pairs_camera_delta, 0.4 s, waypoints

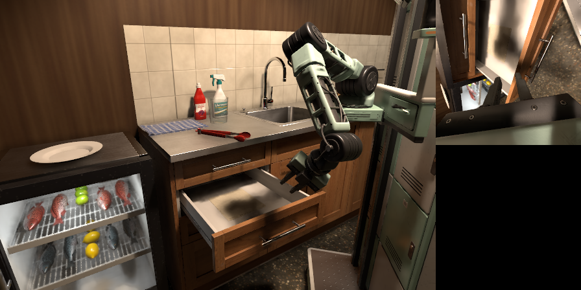R 228 129 774, -37 55 75, 72 68 -15, 30. Camera 617, -3 -95 -32

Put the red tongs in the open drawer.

position x=-36 y=-119 z=+27 rotation rx=+8.2 ry=-18.5 rz=-16.8
